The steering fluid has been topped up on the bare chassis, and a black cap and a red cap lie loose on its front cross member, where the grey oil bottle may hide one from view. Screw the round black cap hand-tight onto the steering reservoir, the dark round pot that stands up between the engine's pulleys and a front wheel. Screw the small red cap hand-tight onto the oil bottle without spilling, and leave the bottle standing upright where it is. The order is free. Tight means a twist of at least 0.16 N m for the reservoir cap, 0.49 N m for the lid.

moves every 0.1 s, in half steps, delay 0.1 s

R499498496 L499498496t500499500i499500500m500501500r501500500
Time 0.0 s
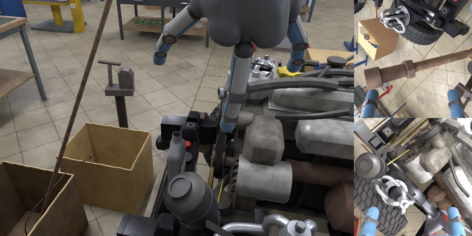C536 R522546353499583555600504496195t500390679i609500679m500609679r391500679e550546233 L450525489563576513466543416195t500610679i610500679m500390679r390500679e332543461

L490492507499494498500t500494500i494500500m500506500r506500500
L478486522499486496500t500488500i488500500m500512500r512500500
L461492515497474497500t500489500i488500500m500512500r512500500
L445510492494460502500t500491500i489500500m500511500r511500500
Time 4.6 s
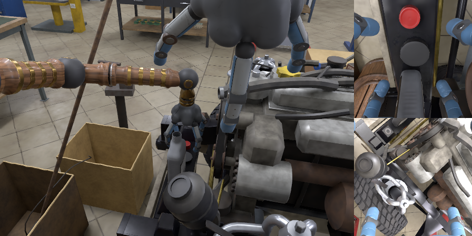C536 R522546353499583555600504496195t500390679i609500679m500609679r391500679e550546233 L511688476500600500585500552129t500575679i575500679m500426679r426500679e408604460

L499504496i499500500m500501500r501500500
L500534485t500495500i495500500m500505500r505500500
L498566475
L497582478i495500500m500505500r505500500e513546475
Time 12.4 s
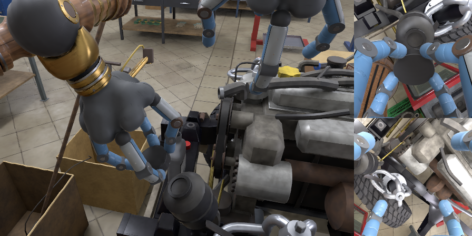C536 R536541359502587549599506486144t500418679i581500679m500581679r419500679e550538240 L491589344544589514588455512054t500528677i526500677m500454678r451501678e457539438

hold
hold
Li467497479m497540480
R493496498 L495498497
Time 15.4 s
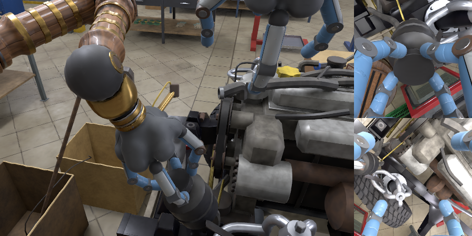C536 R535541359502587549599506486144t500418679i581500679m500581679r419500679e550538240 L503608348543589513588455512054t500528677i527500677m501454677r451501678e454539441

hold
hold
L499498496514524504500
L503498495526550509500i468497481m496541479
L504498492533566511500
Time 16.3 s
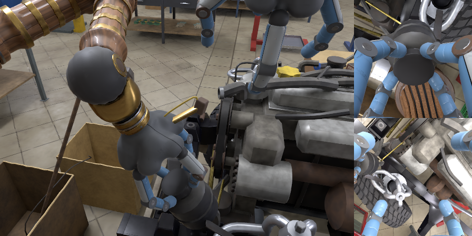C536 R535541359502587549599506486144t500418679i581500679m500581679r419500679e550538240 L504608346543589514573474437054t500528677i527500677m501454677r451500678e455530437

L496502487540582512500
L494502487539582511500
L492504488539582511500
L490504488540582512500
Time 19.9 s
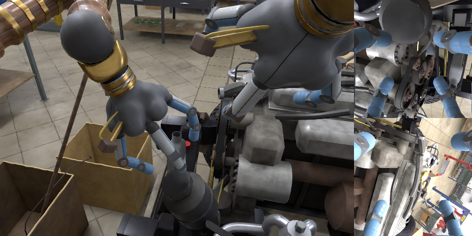C536 R533548348494565576549436559144t500418679i581500679m500581679r418500679e549577228 L498601361544590503423540451097t500554678i554499679m499437679r435501679e434532454

R473532515537454465500e466626507 L510516598473448494500t500500501m500504500r504500500
R464540532540462473500e457630518 L510524591475450493500m500505500r504500500
R455548548538470481500e451634537 L512526589479450492500m500505500r505500500
R447558563530482490500e449624550 L514532588479450492500m500505500r505500500
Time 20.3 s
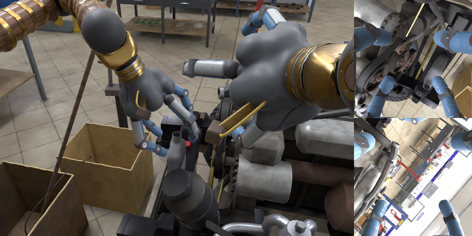C536 R527555353481544588512412546144t500418679i581500679m500582679r418500679e542605229 L501605381547588502451529418094t500554679i554500679m500440679r439500679e413545466

R440564574522492497500e450604554 L516536589479448492500m500505500r505500500
R438568575511502501500 L518540589479446492500r505500500
R438572570500510500500 L519540586479446492500
R441576565493516498500 L520542582479446492500
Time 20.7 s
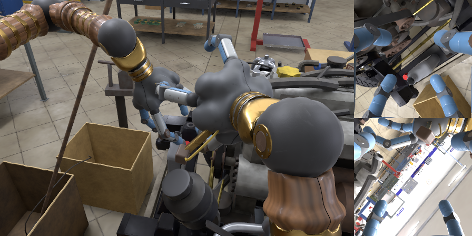C536 R514569369478532592508406534144t500418679i582500679m500582679r418500679e531628240 L505614401550586507489514402088t500554679i554500679m500445679r445500679e399558471

R446582559489522497500 L521544579479446492500
R449586556484526497500 L522546577479444494500e482574497
R454590553484528497500 L524548574481444493500e488570495
R461594548484530497500 L524550574480444492500e489564493
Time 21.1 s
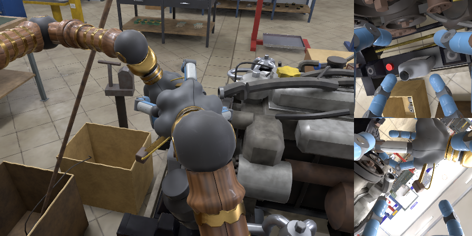C536 R503588383494540591512409540144t500418679i582500679m500582679r418500679e525637251 L510624420550586513531496405088t500554679i554500679m500446679r446500679e391573472

R465596547482532497500 L523550572480444492500e494566489
R468598546483532499500 L524550568479444494500
R474600544486532502500 L524550568479442494500
R482602543489532504500 L523552566479442494500
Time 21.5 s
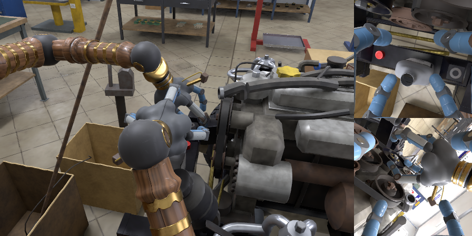C536 R496610394514550586521414547144t500418679i582500679m500582679r418500679e516646263 L515636437547586519567479429088t500554679i554500679m500446679r446500679e390587469

R487604544492532507500e438542537 L521554565480444496500
R489606545494532513500e438538528 L519556565480444498500
R494604546495532516500e437536526 L517556566480442498500
R498604547498530520500e436532525 L515558567479442500500
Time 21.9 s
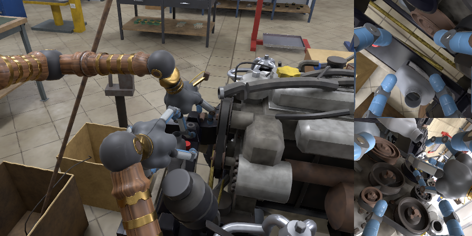C536 R494633404528556578537419545144t500418679i582500679m500582679r418500679e502656271 L519648452539589524590469469088t500554679i554500679m500446679r446500679e392599466

R502604546499530523500e442528521 L511562568478446505500
R506604546500530527500e450522520 L505562570478448509500
R509598548503528528500e461516521 L501564569479450513500
R510588543503524530500e473510521 L493566571478454516500
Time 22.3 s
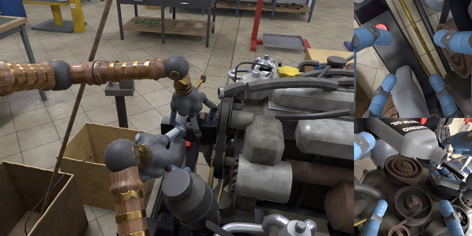C536 R494656415533563570561429535144t500418679i582500679m500582679r418500679e488662276 L520663468525595520595472514088t500554679i554500679m500446679r446500679e398607461

R512574536505522528500e483504520 L488566569476458518500
R511556528503518522500 L485558566479466519500
R510536518503512516500 L484548555483476518500
R508516506503506510500 L486536542485484513500
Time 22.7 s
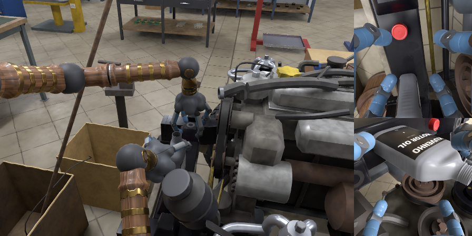C536 R495672423531568567577441524144t500418679i582500679m500582679r418500679e483664280 L517678484506600507589491544088t500554679i554500679m500446679r446500679e408608459

L490524526490490509500
L493508511497494505500
hold
R499498498
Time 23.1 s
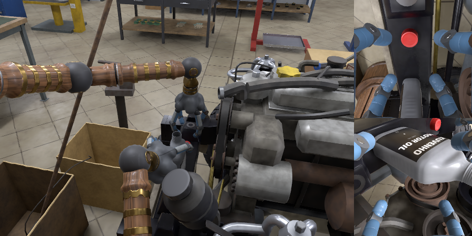C536 R496673424530568567579443522144t500418679i582500679m500582679r418500679e483664280 L514683489500600500586500551088t500554679i554500679m500446679r446500679e415607457

hold
hold
hold
R503498497 L501498497
R505498496 L503498497
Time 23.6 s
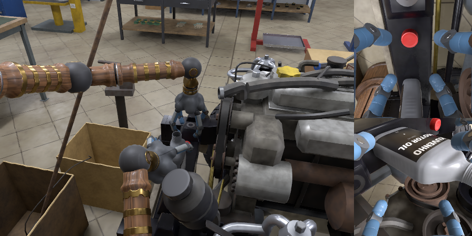C536 R496673424530568567579443522144t500418679i582500679m500582679r418500679e483664280 L515683489500600501586499551088t500554679i554500679m500446679r446500679e414607457

hold
L499496496
hold
hold
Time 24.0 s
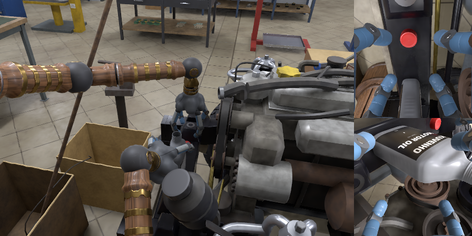C536 R497673424530568567579443522144t500418679i582500679m500582679r418500679e483664280 L515683489500600501586499551088t500554679i554500679m500446679r446500679e415607457

R502514514t500507500i495500500m500495500r505500500 L495522497t500494500i494500500m500505500r505500500
R506532532 L493546498
R510540543i495500500m500495500r505500500 L491562497498500501500t500494500i494500500m500505500r505500500
R510542545500500500500t500501500i495500500m500495500r505500500 L489564497t500494500i494500500m500505500r505500500
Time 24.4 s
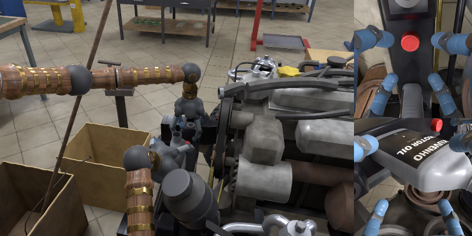C536 R498678429530568567579443522134t500424679i578500679m500578679r422500679e484663282 L514690489500600501586500551079t500549679i549500679m500450679r450500679e415609456

R512544544i495500500m500495500r505500500e523478533 L491566497499500498500t500494500i494500500m500505500r505500500
R512542543i495500500m500495500r505500500e523478533 L492562496t500494500i494500500m500505500r505500500
R510530530t500504500i495500500m500495500r505500500 L497544497t500494500i494500500m500505500r505500500
R505518517i495500500m500495500r505500500 L499526496t500494500i494500500m500505500r505500500
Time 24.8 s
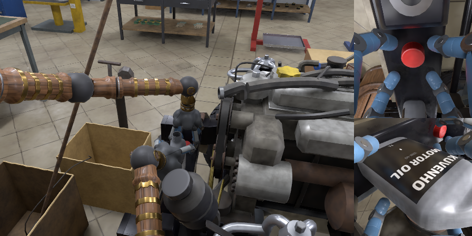C536 R500687439530569566579443522129t500424679i573500679m500573679r427500679e488659289 L512704488500600499586500551066t500541679i543500679m500455679r455500679e416614453

R502506506t500504500i495500500m500495500r505500500 L499508498t500494500i494500500m500505500r505500500
Rt500505500i495500500m500495500r505500500 Lt500494500i494500500m500505500r505500500
R499498498t500505500i495500500m500495500r505500500 Lt500494500i494500500m500505500r505500500
Rt500505500i495500500m500495500r505500500 Lt500494500i494500500m500505500r505500500
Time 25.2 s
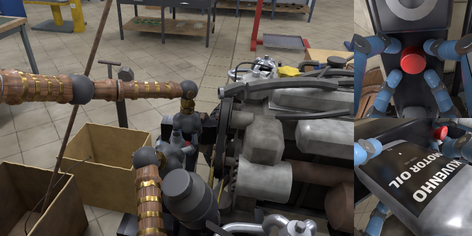C536 R501689441530568567579443522117t500430679i567500679m500567679r433500679e489658291 L512707488500600500586500551053t500534679i536500679m500461679r461500679e416616452

Rt500505500i495500500m500495500r505500500 Lt500494500i494500500m500506500r505500500
Rt500505500i495500500m500495500r505500500 Lt500494500i494500500m500506500r505500500
Rt500505500i495500500m500495500r505500500 Lt500494500i494500500m500506500r505500500
Rt500505500i495500500m500495500r505500500 Lt500494500i494500500m500506500r505500500
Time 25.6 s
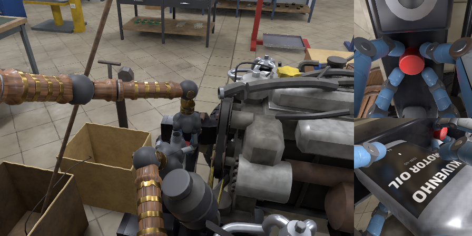C536 R501689441530568567579443522105t500436679i562500679m500561679r438500679e489658291 L512707488500600500586500551039t500526679i529500679m500467679r467500679e416616452

Rt500506500i495500500m500495500r505500500 Lt500494500i494500500m500506500r506500500
Rt500506500i495500500m500495500r505500500 Lt500499499i499500499m500501499r506500500
Rt500506500i495500500m500495500r505500500 Lr506500500
Rt500506500i495500500m500495500r505500500 Lt500491496i488500495m501512495r508500496
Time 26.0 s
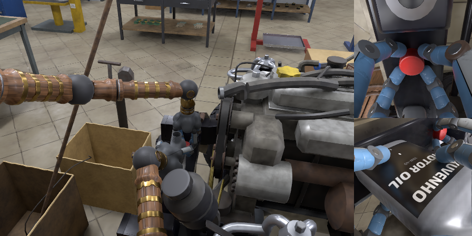C536 R501689441530568567579443522093t500443679i556500679m500556679r444500679e489658291 L512706488500600500586500551036t500524680i527500680m500469680r471500680e416615452

Rt500506500i499500500m500495500r505500500 Lt500481490i473500486m500527487r522500487
Rt500506500i501500500m500495500r505500500 Lt500476487i466500481m500534482r529500482
Rt500502500m500495500r500500499 Lr528500483
Rm500499500r499500500 Lt500478488
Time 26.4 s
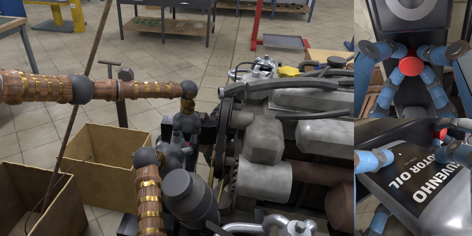C536 R501689441530568567579443522082t500449680i555500679m500551679r448500679e489658291 L512707488500600500586500551032t500522679i525500679m500470679r473500678e416616452

Rt500513496i483500496m500485495r517499495
Rt500524491i467500489m500470488r533499488
Rt500532486i457501481m501459480r544499480
Ri463504484m503461482r540496482
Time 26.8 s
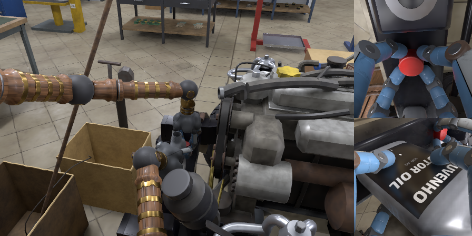C536 R501689441530568567579444522075t500452679i547496677m496546677r453504678e489658291 L512707488500600500586500551032t500522679i525500679m500470679r473500678e416616452

Ri470508487m507464483r536492483
Ri471511488m509466484r534488484
R499494496m510466484r534487484 L497496497
R498492494i471512487r534486484
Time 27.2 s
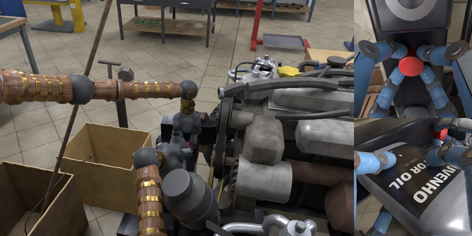C536 R501690441530568567580444522071t500453678i544494676m494543676r456507677e489658291 L512707488500600500586500551032t500522679i525500679m500470679r473500678e416616452

Rt500529487i471513487m511466484r534485484
Ri471514487r534484484 L499496496
R499492498i471515487m512466484r534483484
Ri471516487r534482484
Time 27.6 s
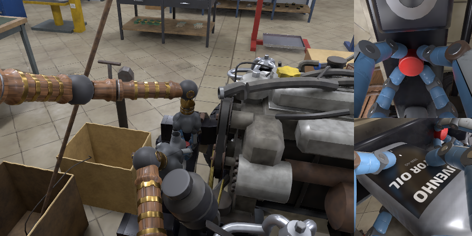C536 R501689440530568567579444523071t500453678i544494676m494543676r456506677e489658291 L512706488500600500586500551032t500522679i525500679m500470679r473500678e416616452

Ri471517487m513466484r534481483 L500484494501496497500
Rr534480483 L500464487504490494500
Ri471518487m514466484r534479483 L502440480508484491500e469506508
L502422474508480487500i467499479m501535480r529499482
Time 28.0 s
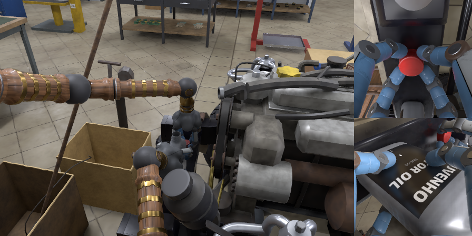C536 R501689441530568567579444523071t500453678i544494676m494543676r456506677e489658291 L513701487503600502583496555032t500522679i525500679m500470679r473500678e413616453

Ri471520487m515467484r534477483 L501410470510478484500t500475485i463499476m501539477r533499479
L497402465508476485500t500473483i460499473m501542473r536499476
Ri471521486m516467484r534475483 L495398459505476484500t500472482i458499471m501544472r538499475
L490398457506476486500
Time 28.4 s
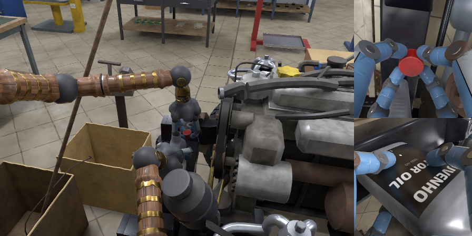C536 R501689441530568567579444523071t500453678i544494676m494543676r456505677e489658291 L513681481514598511571482568031t500521679i525500679m500470679r474500678e401617456

Rt499529487i471522485m517467483r534474482 L487400452503476489500m501543472e480502502
Rt499529487i471523485m518467483 L484402449499478490500
L479408442496480493500
Rt499529487i471524485m519466483 L477412436493480498500
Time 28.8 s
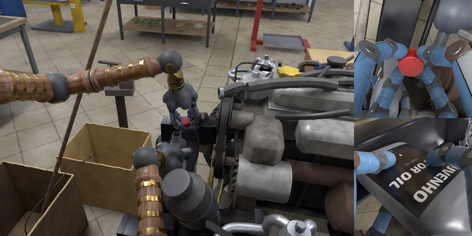C536 R501689441530568567579444523071t500453678i544495676m494543676r456505677e489658291 L510659471522596516556474579031t500521679i525500679m500470679r474500678e394617457

L476418430489480504500e512452524
Rt499529487i471525485m520466483 L475426422482480510500e515412541
L475434422480480517500e525400540
L479444427480482521500e535404531
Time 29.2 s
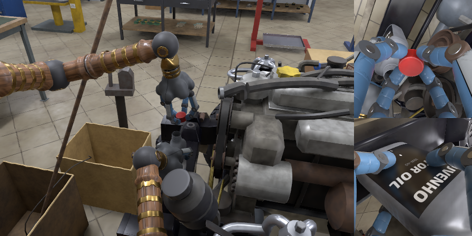C536 R501689441530568567579444522071t500453678i544495676m494543677r456505677e489658291 L505643455517598510543483589031t500521679i525500679m500470679r474500678e394607462

Rt499529487i470526485m522466483 L485452440482486523500e539408523
L490460457488492521500e537414518
L493472473492496515500e528438510
Rt499529487m523466482 L496484487
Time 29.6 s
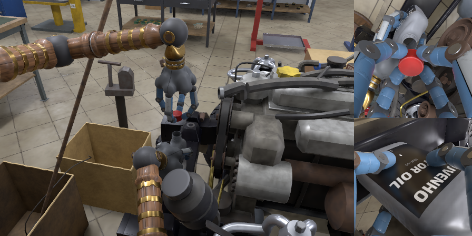C536 R501689441530568567579444522071t500453678i544495676m494543677r456505677e489658291 L501634444502600502536497593031t500521679i525500679m500470679r474499678e401588468

Rt499529487
R497494497t499529487m524466482 L499498496496500501500
Rt499529487
Rt498529487m525466481
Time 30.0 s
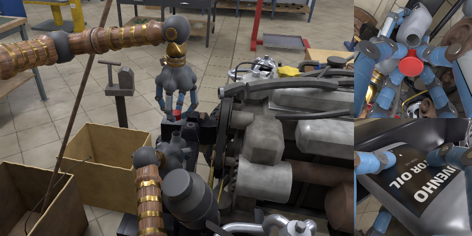C536 R501689441530568567579444523071t500453678i544495676m495543677r456505677e489658291 L501633443500600499536501593031t500521679i525500679m500470679r474499678e402584468

Rt498529487 L501516497t501473483i458498471m500543472e500496500
Rt498529487 L502548499502500499500e499488503
Rt498529487i469526484 L500570500e496506499
Rt498529487 L500574500e498530494
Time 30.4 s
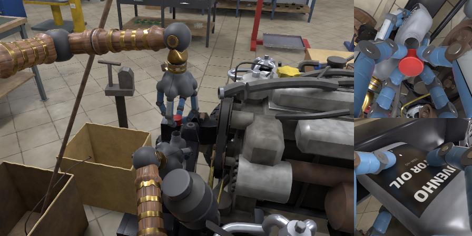C536 R501689441530568567579444522071t500453678i544495677m495544677r456505677e489658291 L501640443500600500536500593031t500521679i525499679m500470679r474500678e402583469

Rt498529486 L499556498e498534492
Rt498529486 L499524496e501518496
Rt498529486
Rt498529487i470526484 L499496496
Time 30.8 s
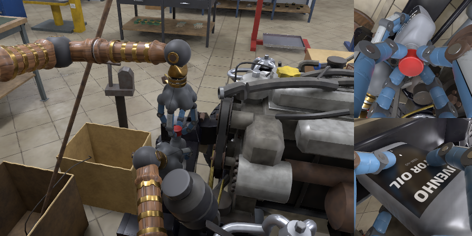C536 R501689441530568567579444523071t500453678i544495676m495544677r456505677e489658291 L502650444500600500536500593031t500521679i525499679m500470679r474500678e401588468

Rt498529487
Rt498529487 L497500499500492500500
Rt498529487i470526485 L497500497500478500500
Rt498529487 L497500497500468500500t501473483i458497470
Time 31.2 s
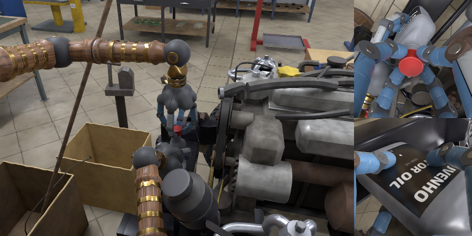C536 R501689441530568567579444523071t500453678i544495676m495544677r456505677e489658291 L501650444500600500531500595031t500521679i525499679m500470679r474500678e400588468

Rt498529487 L499502496502466499500t501473483
Rt498529487 L499504496502466499500t501473483
Rt498530487 L498504494500466500500t501473484
Rt498530487 L496502493500466500500t501473484
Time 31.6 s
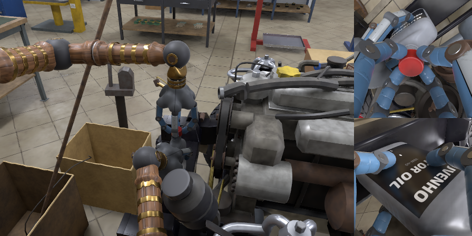C536 R501689441530568567579444523071t500453678i544495676m495543677r456505677e489658291 L501651444500600500505500600031t500521679i525499679m500470679r474500678e400590467

Rt498530487 L494502494500466500500t501473484i458498471
Rt498530487 L494502496500466500500t501473483i458498470m501544471
Rt498530487 L496500499500466500500t501473483
Rt498530487 L497500499500468500500t501473483
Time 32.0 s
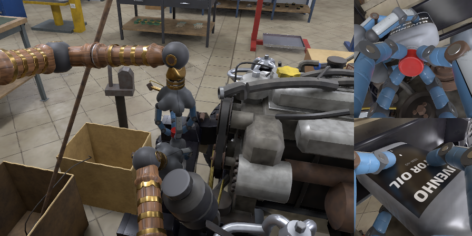C536 R501689441530568567579443522071t500453678i544495677m495543677r456505677e489658291 L500652443500600500479500598031t500521679i525499679m500470679r474500678e399592467

Rt498530487 L497500499500468500500t501473484r537499475
Rt498530487 L499500498500466500500t501474484
Rt498530487 L499500498500466500500t501474484
Rt498530487 L499500496500466500500t501474484
